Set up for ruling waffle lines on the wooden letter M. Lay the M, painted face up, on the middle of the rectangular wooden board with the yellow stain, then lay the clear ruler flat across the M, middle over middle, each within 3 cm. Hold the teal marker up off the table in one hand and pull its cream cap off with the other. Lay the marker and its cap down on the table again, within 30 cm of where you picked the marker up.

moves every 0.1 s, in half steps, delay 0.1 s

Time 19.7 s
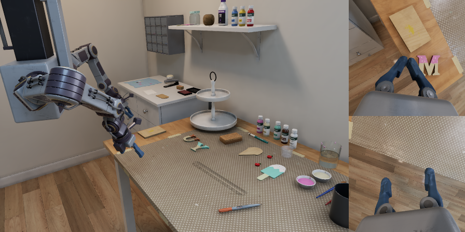C521 R455627481519590539590500457072e432540414 L428648635556582489481500402000e378546632

hold
L493504474501500502540
L483508447499500503540
L475512416500500504540
L468512399500500504540
L466514391502502506540
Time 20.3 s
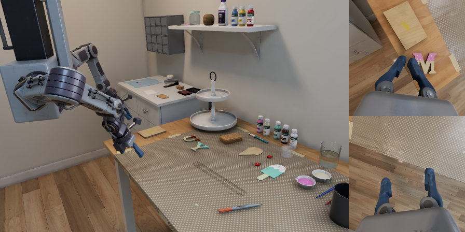C521 R454627481519590539590500457072e432540414 L426649628556582489481500402008e379546632

L465514390502502506540
L467514397502502506540
L472510411500500504538
L481506441
hold
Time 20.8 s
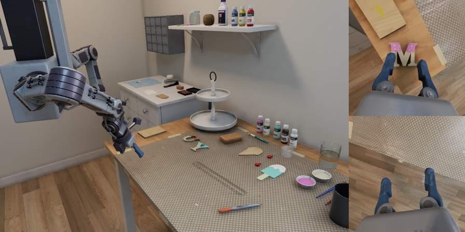C521 R454627481519590539590500457072e432540414 L419652607552585490481501402052e378549632

hold
L501500497
hold
hold
L521522496498500501474
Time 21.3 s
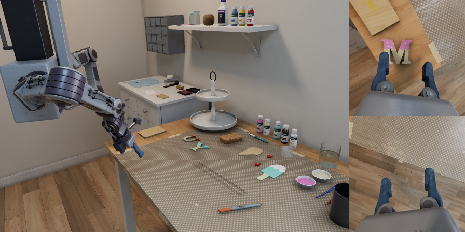C521 R454627481519590539590500457072e432540414 L418652603552585490481500402072e377551632

Re500502500 L542546495500498500500e524550497
L561570494501494502500
L564580492500494500500
L555576489
L536566486
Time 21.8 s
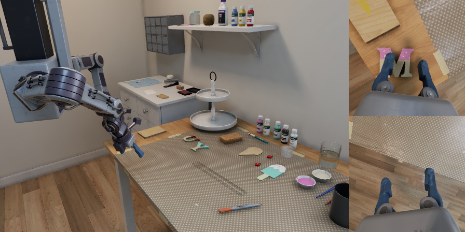C521 R455627481519590539590500457072e432540414 L428663602552585492483500401046e386560631

L521550491500498500500
L511538495500498500500
L503524498
L500512500
hold
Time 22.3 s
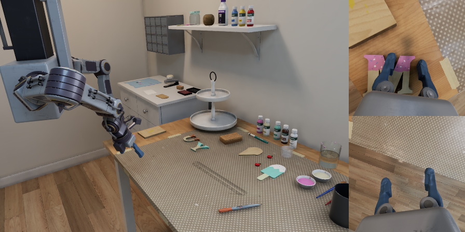C521 R454627481519590539590500457072e432540414 L431672601552585492484500401046e395568626

hold
L500504500500500500490
L500504500500500500490
L500504500500500500490
hold
L500504500500500500490
L501506497500500500490
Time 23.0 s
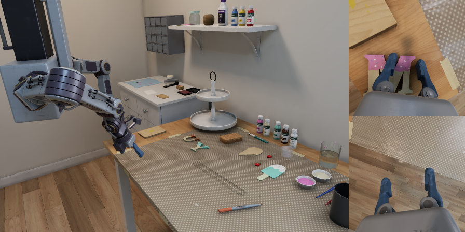C521 R454628481519590539590500457072e432540414 L431672601552585492485500401037e395568626

L501506497498500501490
L501506497498500501490
L499506498498500501466
hold
hold
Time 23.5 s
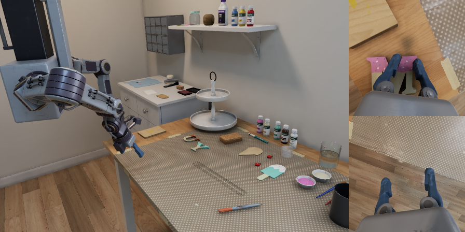C521 R454628481519590539590500457072e432540414 L431672601552585492485500401026e395569626

hold
L500502496
L500490496
L501474497
L506446506
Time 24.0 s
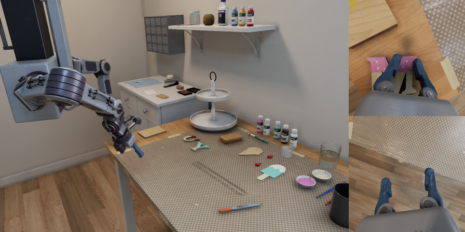C521 R454627481519590539590500457072e432540414 L431672601552585492485500401025e395568626

L511426517
L527414538
L544416557
L561428580
L570442591
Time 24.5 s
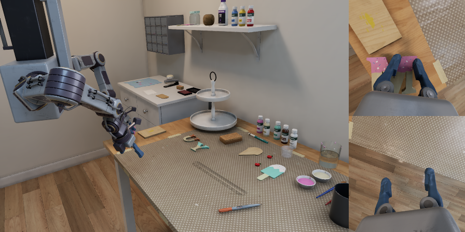C521 R454627481519590539590500457072e432540414 L435658606552585491485499401025e387557630

L570454591
L562462582
L543476556
L522488531
hold
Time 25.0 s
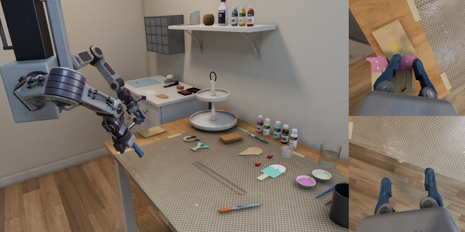C521 R454627481519590539590500457072e432540414 L448648622552585491484499401025e386550630

hold
hold
L525518498
L549540495
L576562492502500499500
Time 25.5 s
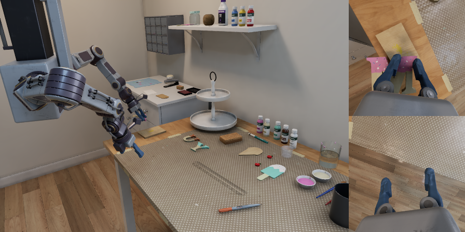C521 R454627481519590539590500457072e432540414 L449649624552585491485499401025e387551630

L585576488
L573580489
L556578488
L532564491500498500500
L516548495
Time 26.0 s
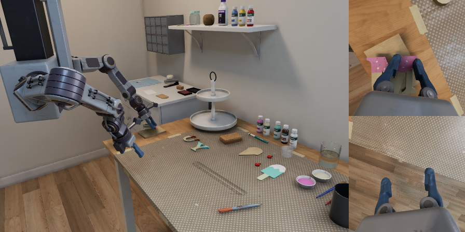C521 R455627481519590539590500457072e432540414 L464663622552585492484500401025e405564621

L506528498
hold
hold
hold
hold
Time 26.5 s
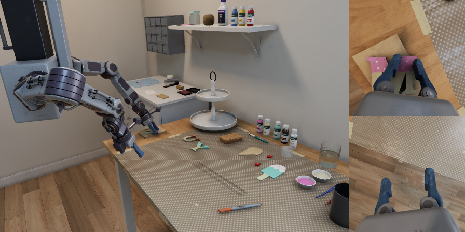C521 R454627481519590539590500457072e432540414 L466669622552585492485500401025e407570618

L498502501500500500519
hold
hold
hold
L500502500
hold
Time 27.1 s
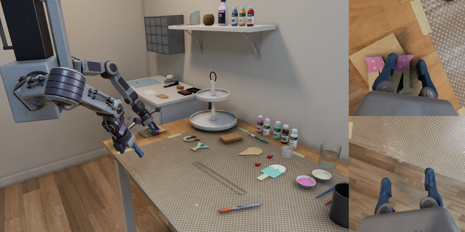C521 R454627481519590539590500457072e432540414 L466669622552585492485500401044e407570618

L500494500
L500480500
L501458490501506502500
L502438477502512503500
L504436455502522506500
